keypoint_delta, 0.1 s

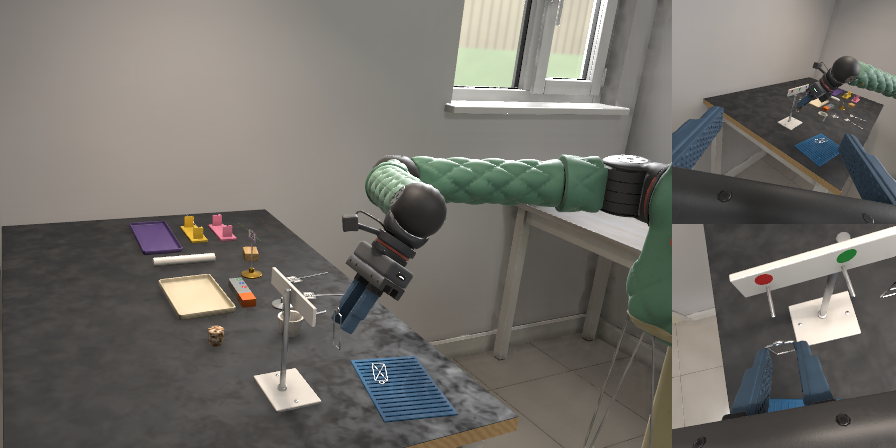R 49 448 906, -49 83 -25, -43 2 90, 24. L 440 278 579, -88 7 47, 47 2 88, 110. Camera 601, 2 31 95, 100 -8 0

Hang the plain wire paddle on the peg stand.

R500500499494498504497496495 L500500500500500500500500500
